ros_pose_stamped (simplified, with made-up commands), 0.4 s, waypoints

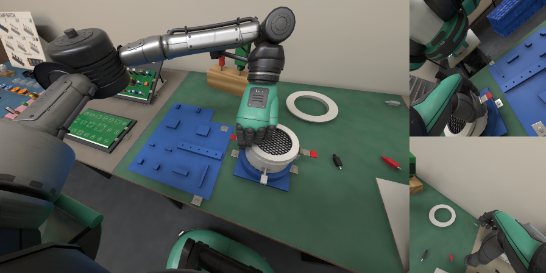R 538 -276 1101, 0 0 -100, 100 0 0, 82, tips 15 -1 125, 21 95 126, 4 95 125, -12 95 122, -27 92 108. L 414 45 873, 2 -4 -100, 100 4 2, 15, tips 15 -26 125, 15 -68 125, 6 -43 73, -10 -40 66, -22 -40 59. Base. Head 22 40. Camera 185 32 1179, 53 29 -80, 36 -93 -9
right_pose: {position: {x: 0.5377, y: -0.2759, z: 1.1012}, orientation: {x: 0.706, y: 0.708, z: 0.001, w: 0.000}}
right_gripper: {position: 0.0815}
right_thumb: {thumb_x: 0.0151, thumb_y: -0.0015, thumb_z: 0.1246}
right_index: {index_x: 0.0210, index_y: 0.0952, index_z: 0.1255}
right_middle: {middle_x: 0.0041, middle_y: 0.0948, middle_z: 0.1253}
right_ring: {ring_x: -0.0122, ring_y: 0.0951, ring_z: 0.1217}
right_little: {little_x: -0.0270, little_y: 0.0925, little_z: 0.1079}
left_pose: {position: {x: 0.4144, y: 0.0447, z: 0.8731}, orientation: {x: 0.691, y: 0.722, z: -0.006, w: 0.021}}
left_gripper: {position: 0.0148}
left_thumb: {thumb_x: 0.0152, thumb_y: -0.0257, thumb_z: 0.1246}
left_index: {index_x: 0.0150, index_y: -0.0684, index_z: 0.1254}
left_middle: {middle_x: 0.0061, middle_y: -0.0427, middle_z: 0.0729}
left_ring: {ring_x: -0.0100, ring_y: -0.0397, ring_z: 0.0655}
left_little: {little_x: -0.0218, little_y: -0.0396, little_z: 0.0587}
base: {forward: 0.0000, left: 0.0000, turn_left: 0.000}
head: {pan: 0.386, tilt: 0.690}

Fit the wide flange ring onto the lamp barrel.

right_pose: {position: {x: 0.5376, y: -0.2758, z: 1.1012}, orientation: {x: 0.706, y: 0.708, z: 0.001, w: 0.000}}
right_index: {index_x: 0.0210, index_y: 0.0953, index_z: 0.1255}
right_middle: {middle_x: 0.0040, middle_y: 0.0949, middle_z: 0.1258}
right_ring: {ring_x: -0.0122, ring_y: 0.0950, ring_z: 0.1217}
right_little: {little_x: -0.0275, little_y: 0.0962, little_z: 0.1063}
left_pose: {position: {x: 0.4139, y: 0.0450, z: 0.9125}, orientation: {x: 0.691, y: 0.722, z: -0.006, w: 0.021}}
left_gripper: {position: 0.0154}
left_thumb: {thumb_x: 0.0152, thumb_y: -0.0259, thumb_z: 0.1247}
left_index: {index_x: 0.0150, index_y: -0.0683, index_z: 0.1258}
left_middle: {middle_x: 0.0060, middle_y: -0.0437, middle_z: 0.0744}
left_ring: {ring_x: -0.0100, ring_y: -0.0399, ring_z: 0.0654}
left_little: {little_x: -0.0214, little_y: -0.0386, little_z: 0.0600}
